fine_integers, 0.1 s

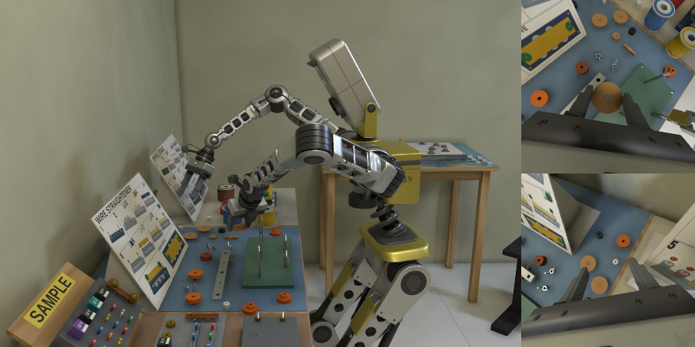R 595 -285 146, 49 30 -82, 52 -85 0, 71. L 438 27 128, 21 -54 -82, -93 -36 0, 53. Base. Camera 555 1540 733, -12 -95 -28, -99 13 -2
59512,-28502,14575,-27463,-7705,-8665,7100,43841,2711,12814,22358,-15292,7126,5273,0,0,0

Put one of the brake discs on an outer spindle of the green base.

59511,-28487,14579,-27476,-7705,-8666,7100,42076,7721,13713,22368,-15319,7057,4283,-21,7,0
